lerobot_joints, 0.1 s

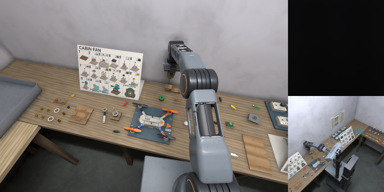R joints -10 60 50 0 70 4, 669 103 147, 0 0 -100, 10 -100 0, 17. Torso joints 527. Base. Head 8 52. Camera 15 177 748, 61 9 -79, 14 -99 0
{"j1.pos": -9.7, "j2.pos": 60.1, "j3.pos": 49.9, "j4.pos": -0.3, "j5.pos": 70.1, "j6.pos": 4.1, "grip.pos": 18, "t1.pos": 526.8, "forward.pos": 0.0, "left.pos": 0.0, "turn_left.pos": 0.0, "pan.pos": 8.1, "tilt.pos": 52.0}

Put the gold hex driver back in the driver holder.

{"j1.pos": -9.5, "j2.pos": 61.9, "j3.pos": 47.6, "j4.pos": -0.2, "j5.pos": 70.3, "j6.pos": 14.4, "grip.pos": 0, "t1.pos": 526.8, "forward.pos": 0.0, "left.pos": 0.0, "turn_left.pos": 0.0, "pan.pos": 8.1, "tilt.pos": 52.0}
